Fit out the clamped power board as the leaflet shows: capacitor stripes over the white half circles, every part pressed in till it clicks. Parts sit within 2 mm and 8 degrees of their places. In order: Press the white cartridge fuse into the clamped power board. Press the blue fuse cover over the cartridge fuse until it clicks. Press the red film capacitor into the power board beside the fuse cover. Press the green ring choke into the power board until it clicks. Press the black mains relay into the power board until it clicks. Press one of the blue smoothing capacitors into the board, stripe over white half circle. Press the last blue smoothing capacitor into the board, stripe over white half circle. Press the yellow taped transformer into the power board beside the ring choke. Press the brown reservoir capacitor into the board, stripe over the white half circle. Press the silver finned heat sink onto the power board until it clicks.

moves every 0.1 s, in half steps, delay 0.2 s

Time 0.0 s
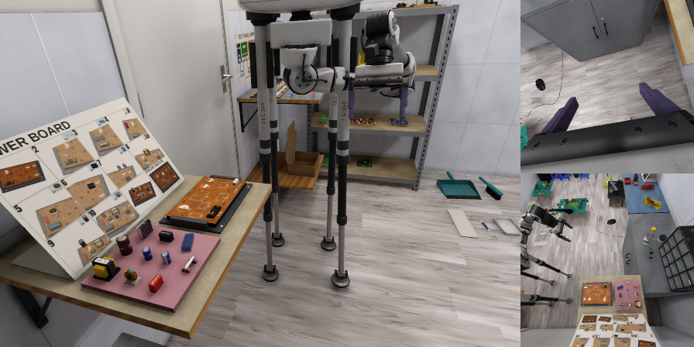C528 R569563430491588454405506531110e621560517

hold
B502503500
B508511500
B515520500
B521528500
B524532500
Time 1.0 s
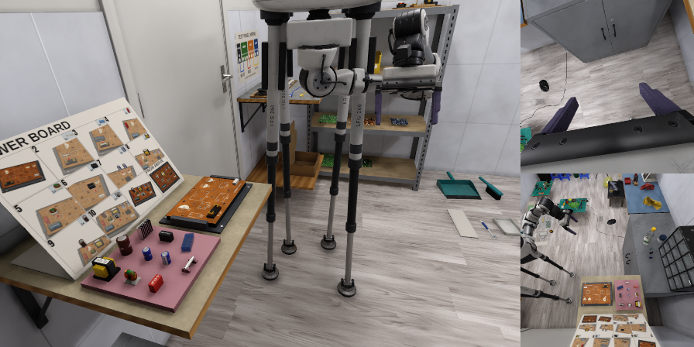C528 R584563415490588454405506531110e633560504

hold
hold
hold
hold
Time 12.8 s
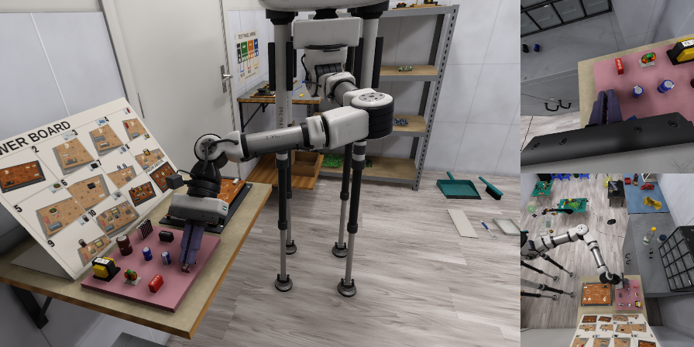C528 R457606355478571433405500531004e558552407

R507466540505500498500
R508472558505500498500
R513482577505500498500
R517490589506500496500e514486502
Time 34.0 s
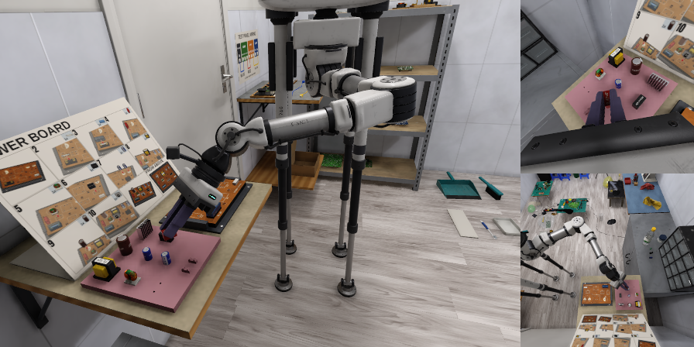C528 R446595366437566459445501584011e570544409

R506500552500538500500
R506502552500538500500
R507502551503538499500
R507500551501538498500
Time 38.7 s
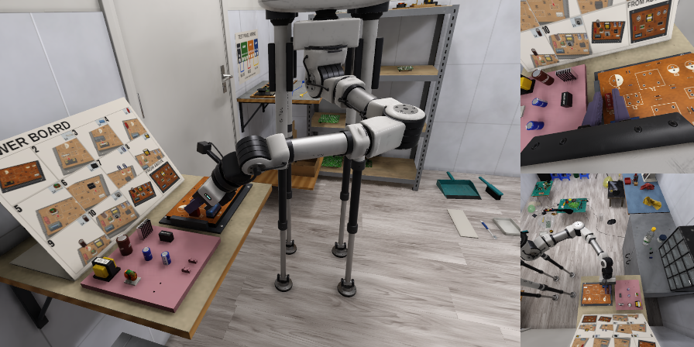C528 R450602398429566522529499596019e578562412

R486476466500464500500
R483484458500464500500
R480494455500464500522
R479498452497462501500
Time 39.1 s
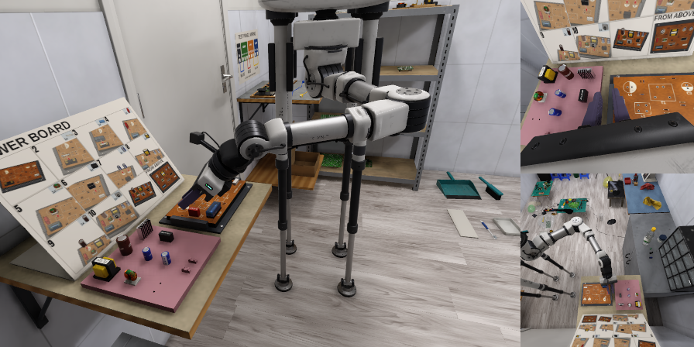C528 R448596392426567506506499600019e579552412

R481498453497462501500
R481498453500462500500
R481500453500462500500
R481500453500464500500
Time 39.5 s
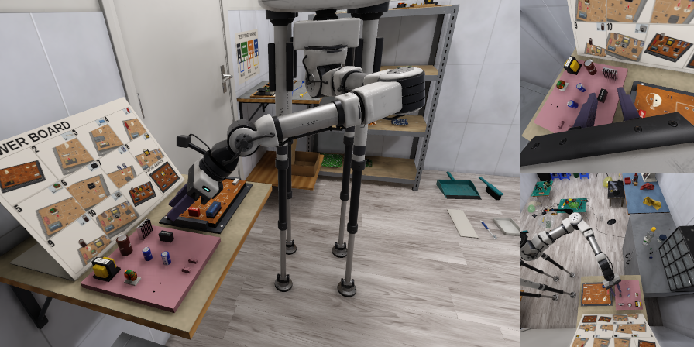C528 R443595382427567485479500598041e574541411

R483500454500462500500
R483500452500462500500
R481498453499462502500
R481498453499462502500
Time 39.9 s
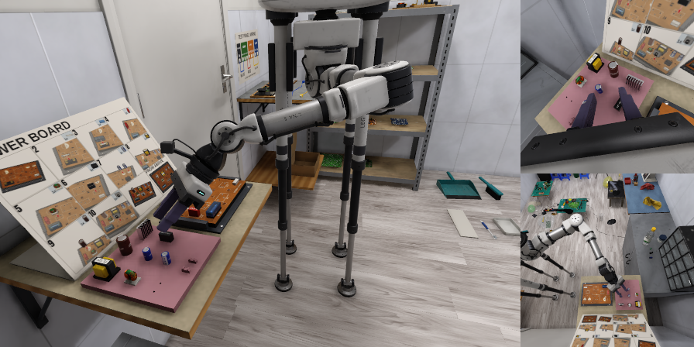C528 R440595372434567465453500588041e566537409

R483500454500462500500
R483502454500462500500
R483502454500462500500
R483502454498462499500
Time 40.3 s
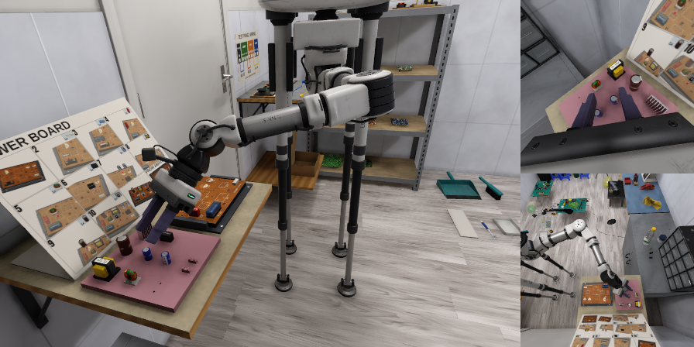C528 R436595361446566448431500572041e556540407

R484504456498462499500
R486508461500464500500
R489512469500468500500
R492516477500472500500
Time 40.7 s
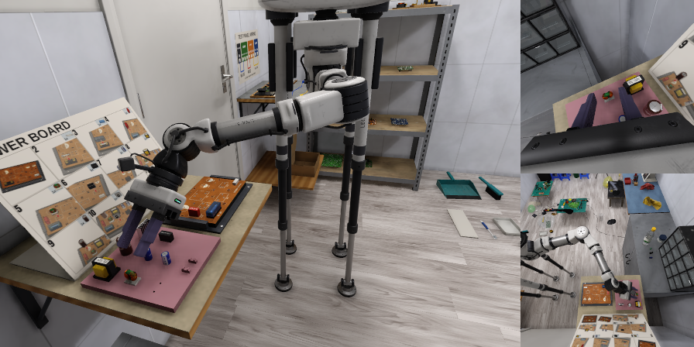C528 R432596351463566435413500550041e543543407

R495516487500480500500
R499512493498490499500
R499508497498496499500
R501504498
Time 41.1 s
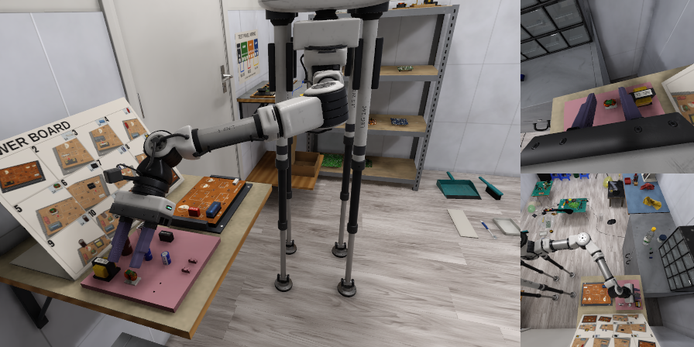C528 R430599347475566429406500534041e533545408

hold
hold
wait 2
R503506499
R503512499501500498500
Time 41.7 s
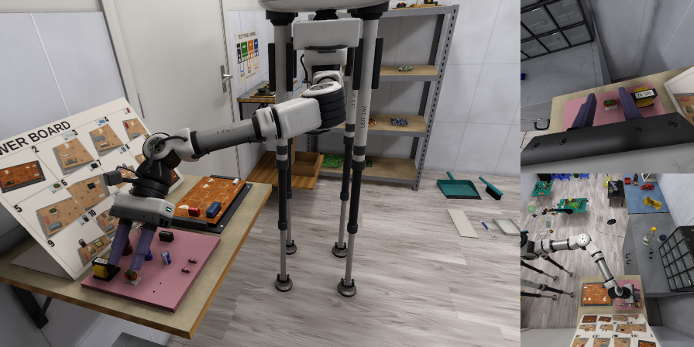C528 R430599347476566429406501533041e532546408

R503522499
R500528500
R500528500
R499522502
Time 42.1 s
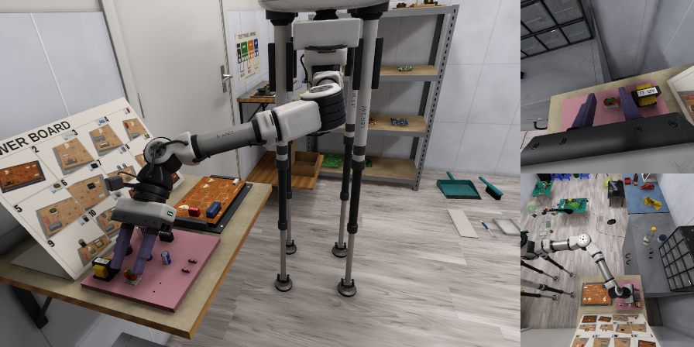C528 R431603346476566429406502533041e532547408

R500514500
R500508500
hold
hold
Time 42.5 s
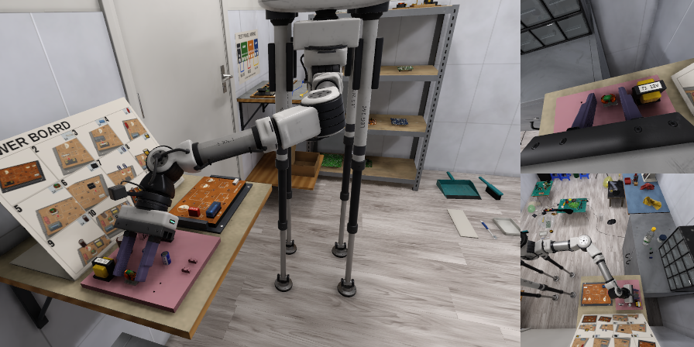C528 R431607347476566429406501533041e531550408

R500500500500500500474
hold
hold
hold
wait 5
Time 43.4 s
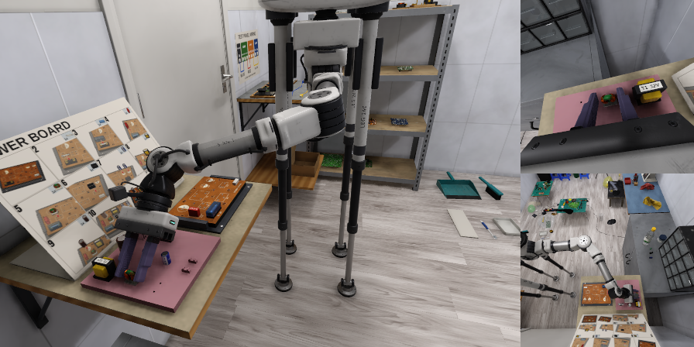C528 R431607347476566429406501533027e531550408

R500500500
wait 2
R500492500
R500482500500502500500
R502470505500508500500e514476497
R505462513500516500500
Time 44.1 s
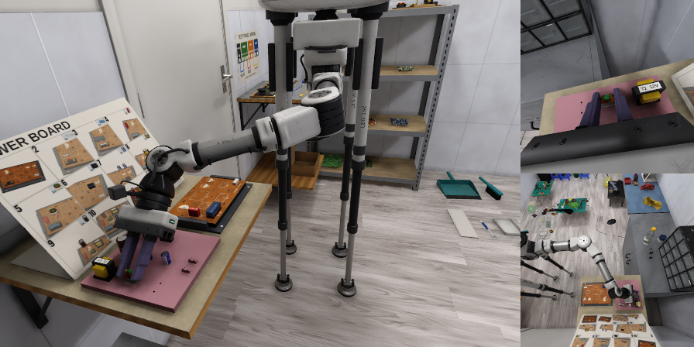C528 R431606347476566429406501533024e531550408

R510460524500526500500
R510464533500534500500
R514470543499536502500
R519482552502538501500
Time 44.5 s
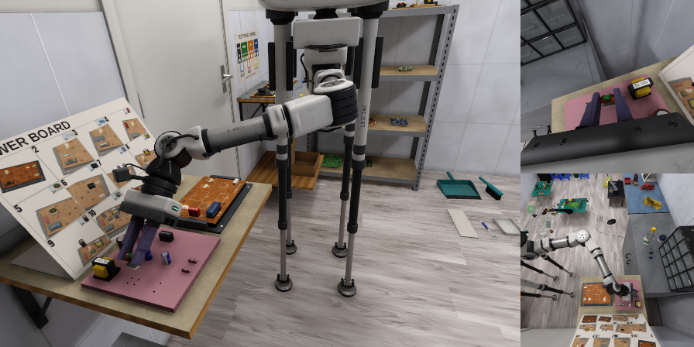C528 R432598350466566433411502546024e538545407

R521492554502538501500
R522498557500538500500e566486504
R522500557500538500500e560484506
R522500557500538500500e555482508
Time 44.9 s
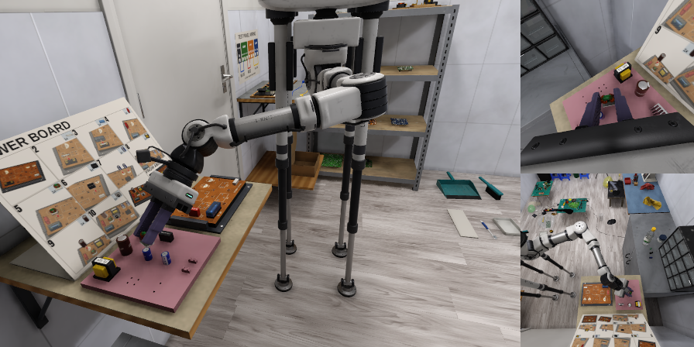C528 R436595361449566445427501569024e553541407

R521500554500536500500
R521502554502536501500
R522502557503538499500
R522502557501538498500
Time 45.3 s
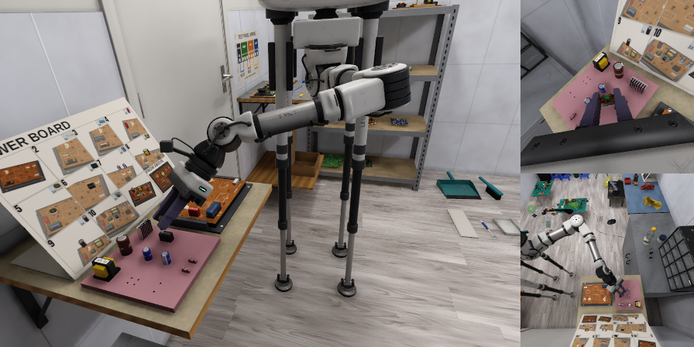C528 R441595374436566461449501586024e565538409

R522500557500538500500e531468513
R522502557500538500500
R522502557500538500500
R522502555501538498500
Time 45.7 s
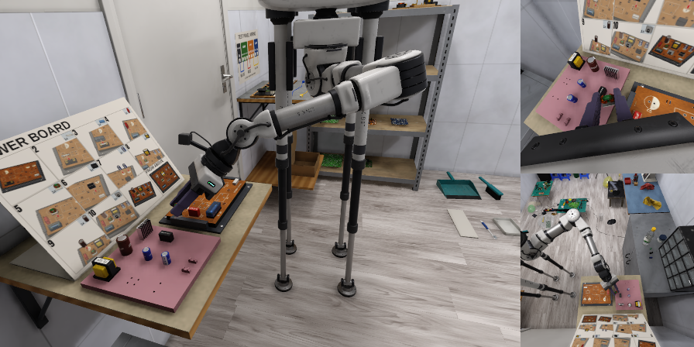C528 R446595386428566481475501597024e573532411

R522500555503538499500
R522500557502538501500
R519504552500538500500
R518506545500536500500
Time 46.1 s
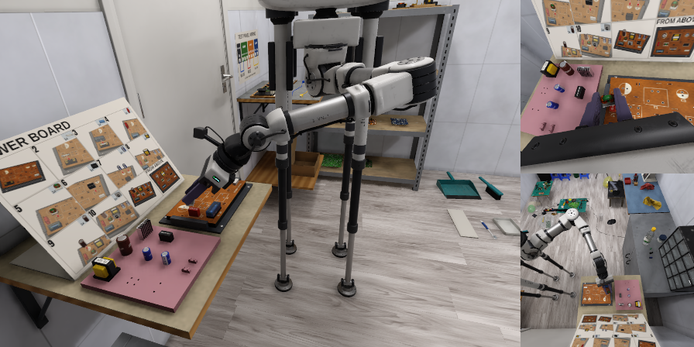C528 R450595398425566502502500600024e580536413

R514512534500530500500
R510518524500524500500
R505520513500514500500
R503520508501508498500
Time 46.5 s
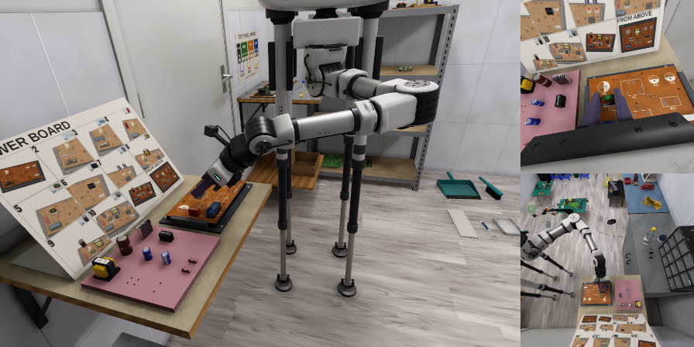C528 R454597407428566520526500597024e584549414

R502516505
R499510502
R500506500
hold
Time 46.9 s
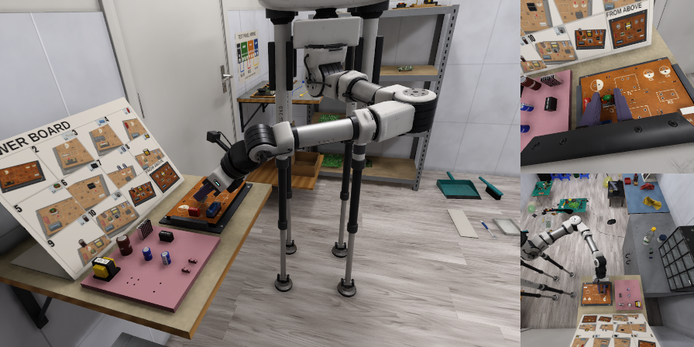C528 R454600409429567524531499595024e584553414

hold
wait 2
R500504500
R500508500
R500510500
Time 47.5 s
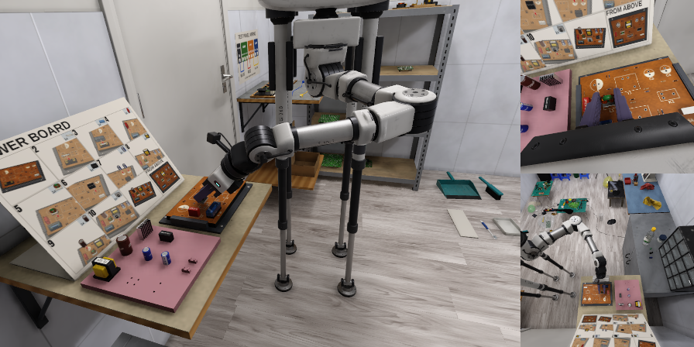C528 R454601409429567524531499595024e584553414

R500510500
R500510500
R500508500
R500510500
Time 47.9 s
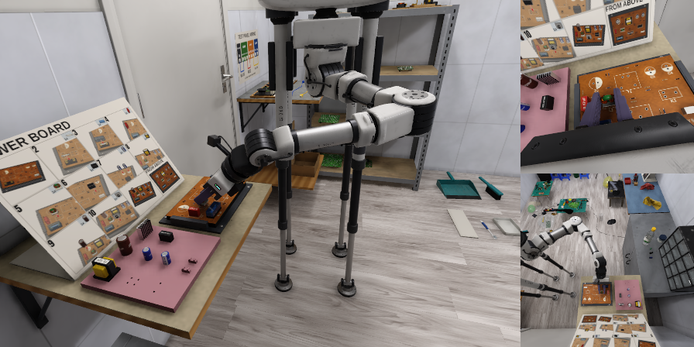C528 R454603409429567524531499595024e584554414

R500514500
R500514500
R500518500
R500520500
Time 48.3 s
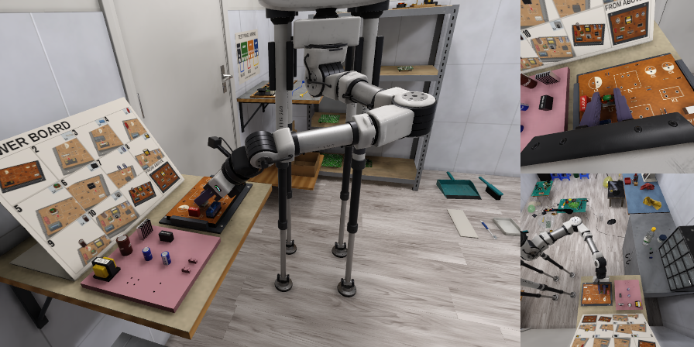C528 R454604409429566524531500595024e584555414

R500522500
R500522500
hold
R500512500
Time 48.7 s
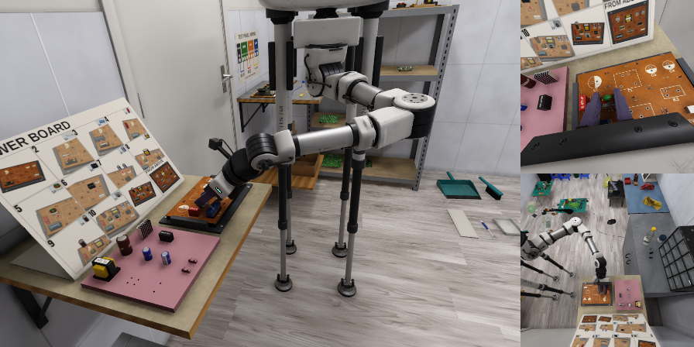C528 R454605409428566524532500595024e584556414

R500506500
R500502500
R500498500
hold
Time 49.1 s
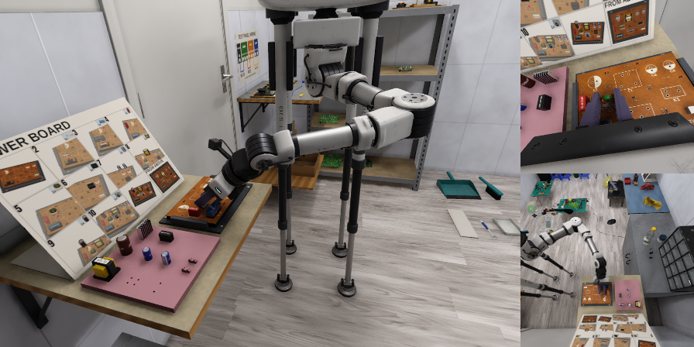C528 R454605409429566524532500595024e584556414

hold
R500498500500498500510
R500498500500498500508
hold
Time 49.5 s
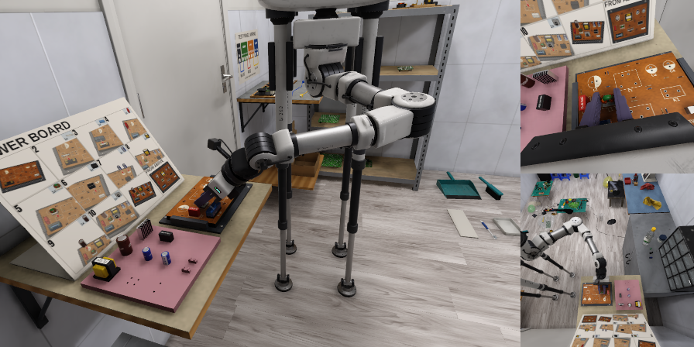C528 R454605409429567524531499595024e583556414

hold
hold
hold
R500496500
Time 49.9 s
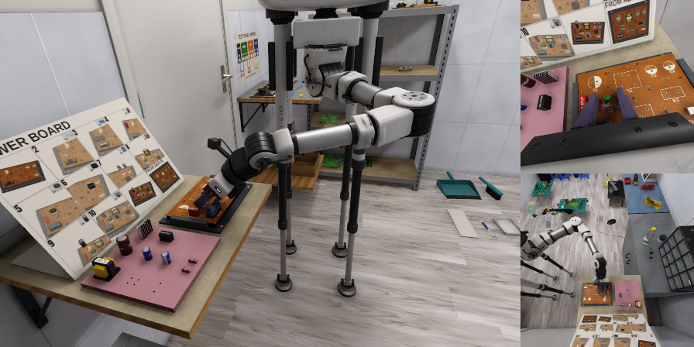C528 R454604409429567524531499595032e583555414

R500488500
R500480500
R500472500
R498472495
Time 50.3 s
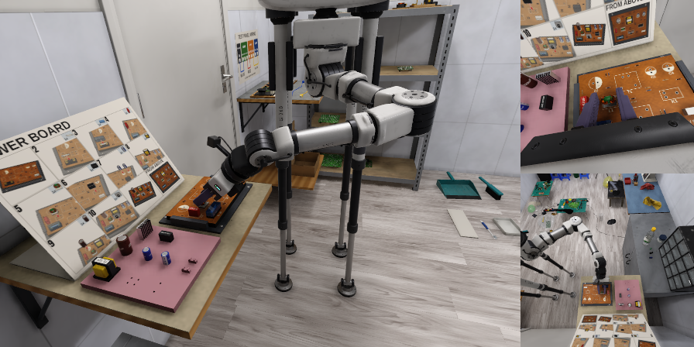C528 R454603409429567523531499595032e583554414

R493476486500502496500
R486484472498502490500
R477492456495500487500
R468498437495498485500
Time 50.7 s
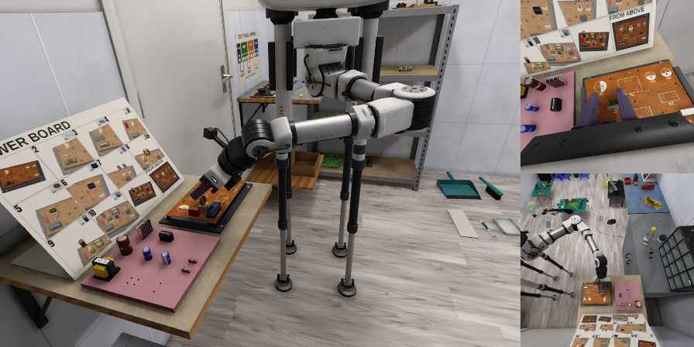C528 R453597407431568524531499595032e582551413

R459500422495500485500
R457504417494500484500
R460510425494500484500
R467516438495500487500
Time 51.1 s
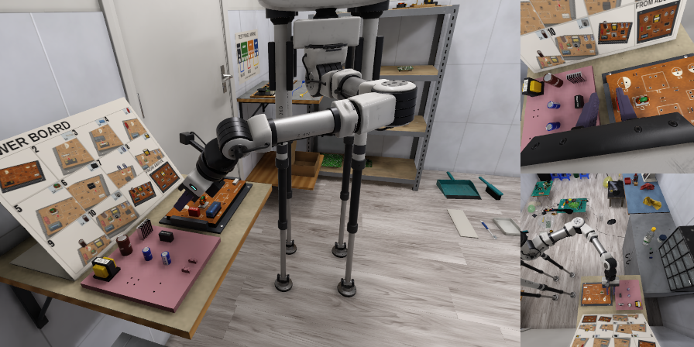C528 R446597392439576521531499595032e570547409

R476520453496498490500
R485518468495498491500
R493512482
R495506491
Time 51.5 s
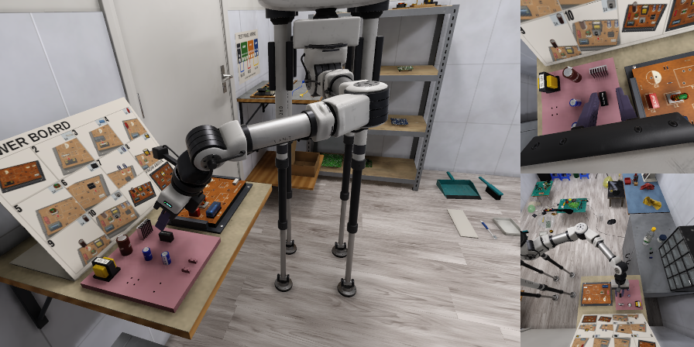C528 R440601380446582519531499595032e554546407

R499504497
hold
R500502500
hold
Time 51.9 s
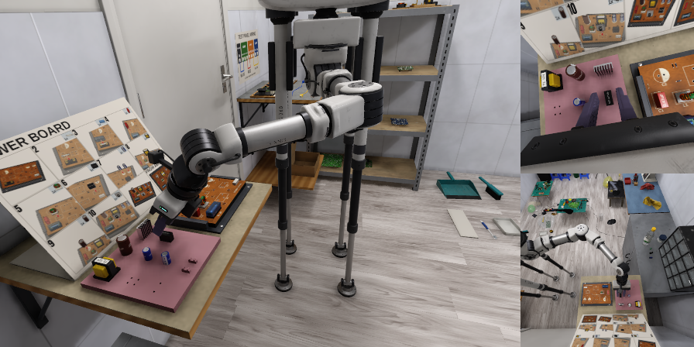C528 R439602378447583518531500595032e551546407

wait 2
R500506500501500498500
R498512499
R498518499
R500520500
R500518500
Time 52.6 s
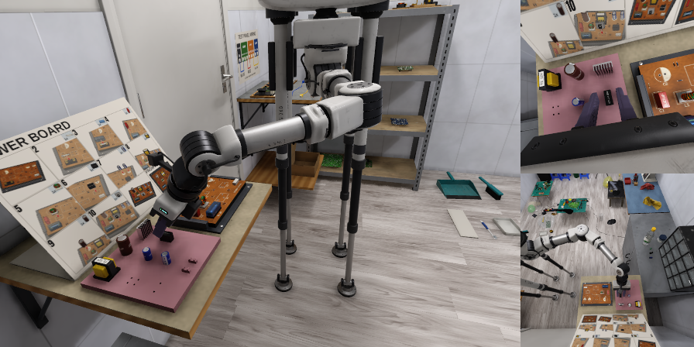C528 R439603378448584518531499595032e550546407

R500514500
R500510500
R500508500
hold
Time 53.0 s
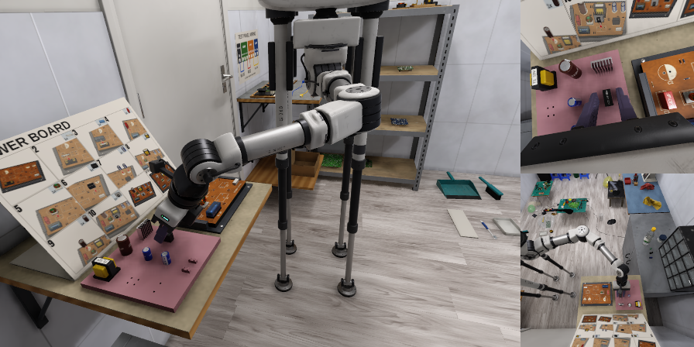C528 R439607378448584518531499595032e550548407

hold
R500500500498500499475
hold
R500500500500500500500
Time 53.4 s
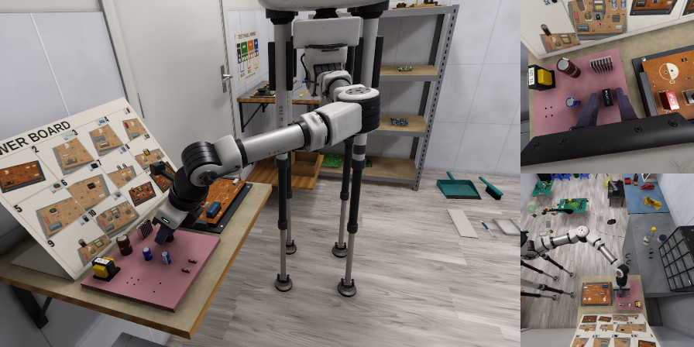C528 R439608378448584518531499595032e550549407

hold
hold
hold
hold
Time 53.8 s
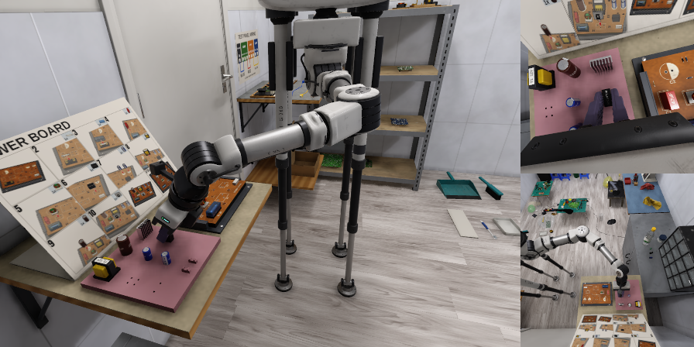C528 R439608378448584517531499595013e550549407

hold
R500492500
R502482501
R502470505500492500500
R504462510500484500500
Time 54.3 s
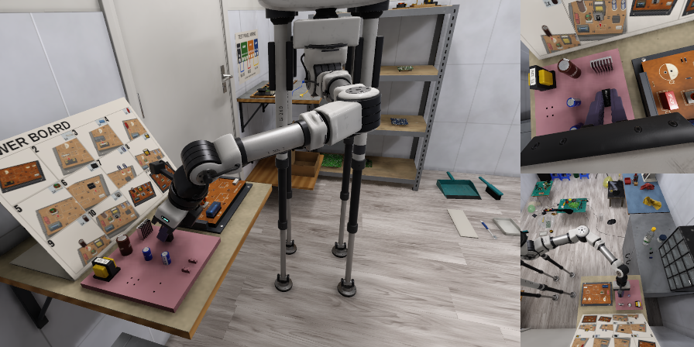C528 R439607378448584517531499595013e550548407

R509456519500474500500
R514456528500466500500
R520464541500464500500e542424513
R521474548500464500500e535416519
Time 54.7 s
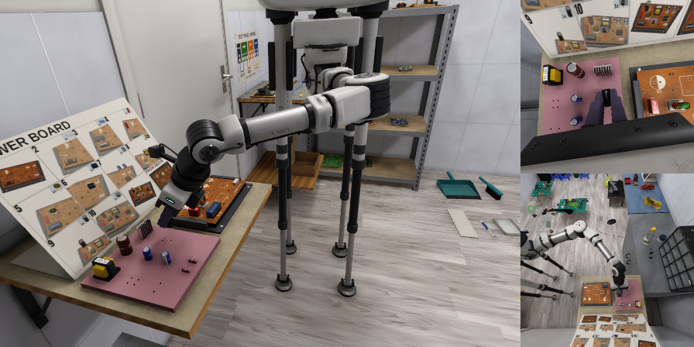C528 R440599381446584509516500599013e555541407

R522486551502464501500e527418522
R525496549502464501500e524438521
R527500550502462501500e522464516
R525500549501462498500e523488507
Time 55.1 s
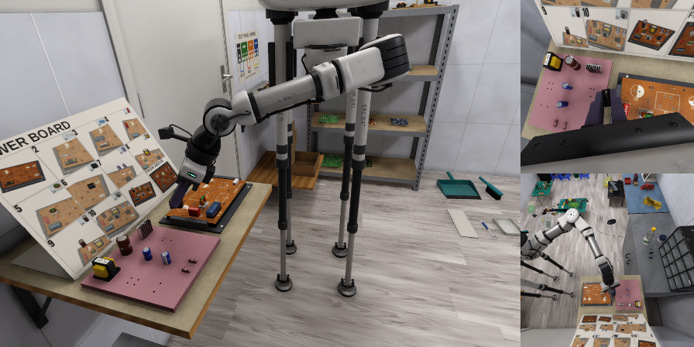C528 R445594391445584494489500599013e562524411

R525498549501462498500e517506501
R525500549500462500500e513508499
R526502548500462500500e506518496
R524500547500462500500e496518494
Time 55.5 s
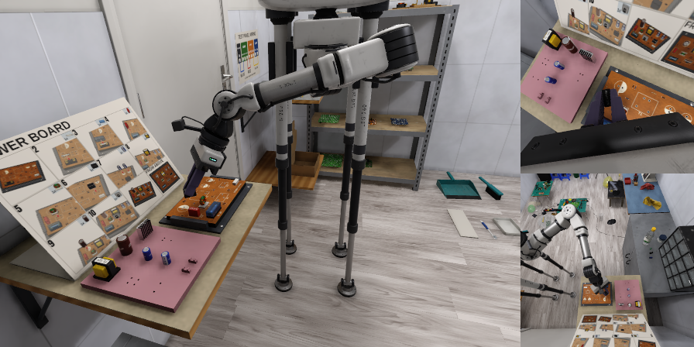C528 R450594402450584479462500592013e567520413

R524500547502462501500
R525500549500462500500
R525502549500462500500
R524502551500462500500
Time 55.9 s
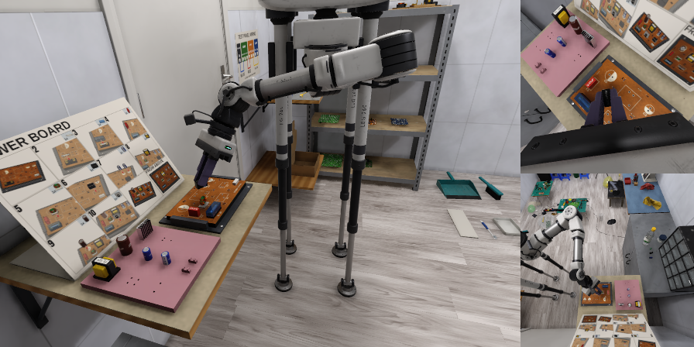C528 R456594412457584466438500578013e567523412

R525508549501462498500
R525512549501462498500
R523520544500462500500
R520526539500464500500
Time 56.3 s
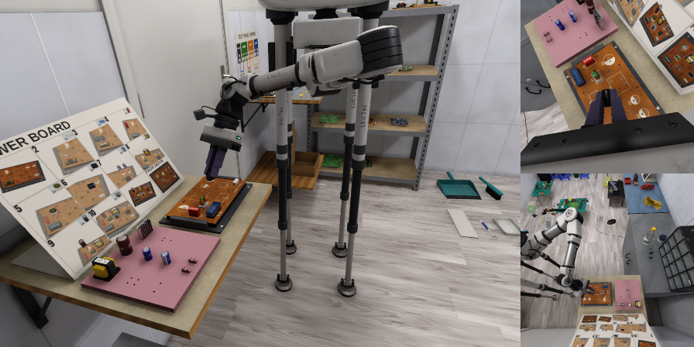C528 R461594423468583455418500558013e559520412

R515526530501470498500
R510522522501476498500
R507516514500484500500
R506510507500492500500
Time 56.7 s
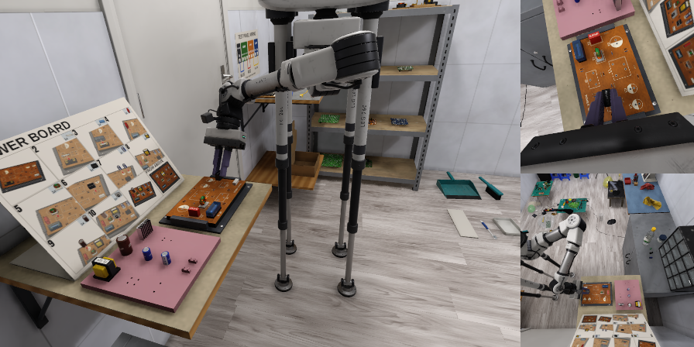C528 R465599431480583448407501537013e547522411

hold
R500502500
hold
hold
hold
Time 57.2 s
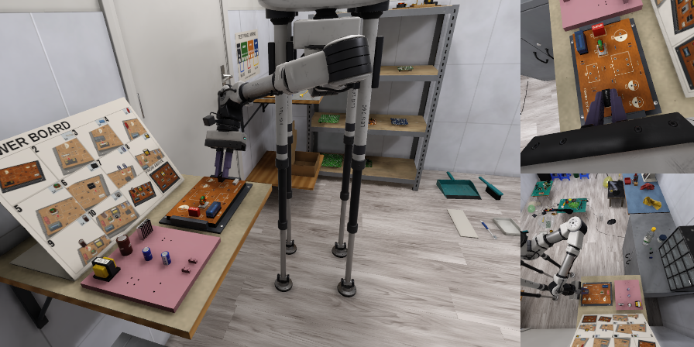C528 R466601432483583447405501531013e543523410

R503504499
R503510499
R501510498500498500500
R500510500
R500508500
